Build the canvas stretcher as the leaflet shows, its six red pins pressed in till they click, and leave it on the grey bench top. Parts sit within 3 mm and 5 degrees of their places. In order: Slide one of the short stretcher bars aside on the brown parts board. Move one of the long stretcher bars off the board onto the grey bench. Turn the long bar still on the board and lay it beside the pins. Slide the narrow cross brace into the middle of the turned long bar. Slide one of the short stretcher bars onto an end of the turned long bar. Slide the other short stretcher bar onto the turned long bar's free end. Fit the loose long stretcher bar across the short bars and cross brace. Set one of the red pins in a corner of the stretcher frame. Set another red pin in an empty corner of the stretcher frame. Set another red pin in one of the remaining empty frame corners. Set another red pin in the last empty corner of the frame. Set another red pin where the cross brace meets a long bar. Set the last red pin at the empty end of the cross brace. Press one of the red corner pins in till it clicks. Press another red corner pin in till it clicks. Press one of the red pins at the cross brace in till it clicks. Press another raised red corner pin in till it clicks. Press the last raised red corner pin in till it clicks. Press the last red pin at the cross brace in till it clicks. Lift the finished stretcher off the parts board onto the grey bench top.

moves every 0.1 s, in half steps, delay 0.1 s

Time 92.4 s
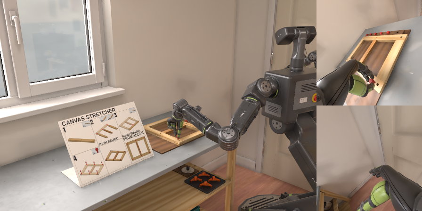C519 R710620748421561503518520596096t515488623i521606624m504606625r487607622l472604602e779645688 L521678630499600500520500402007t515465624i524443625m506443625r490457556l478458550e572652555

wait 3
L503498497
L507500492
L508500490
L507500494
hold
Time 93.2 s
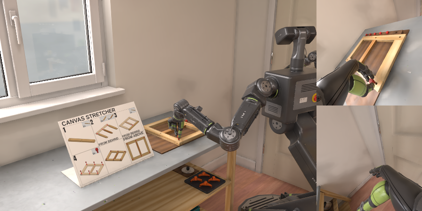C519 R710620748421561503518520596096t515488623i521606624m504606625r487607622l472604602e779645688 L522678629499600500520500402007t515465624i524443625m506443625r490457556l478458550e574653554

L502502501
L500506500
L500508500
L499508502
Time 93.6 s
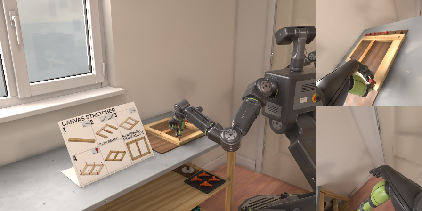C519 R710620748421561503518520596096t515488623i521606624m504606625r487607622l472604602e779645688 L523678628499600500520500402007t515465624i524443625m506443625r490457556l478458550e575653554

L499506502
L499504502
hold
hold
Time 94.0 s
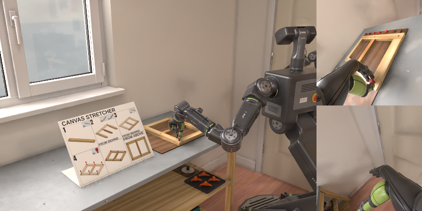C519 R710620748421561503518520596096t515488623i521606624m504606625r487607622l472604602e779645688 L522680628499600500520500402007t515465624i524443625m506443625r490457556l478458550e575654554

L500508500
L500514500
L500518500
L500520500
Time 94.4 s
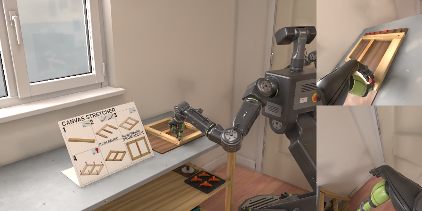C519 R710620748420561503518520596096t515488623i521606624m504606625r487607622l472604602e779645688 L522680628498600500520500402007t515465624i524443625m506443625r490457556l478458550e575654554

L499516502
L500510500
L500506500
L498502499
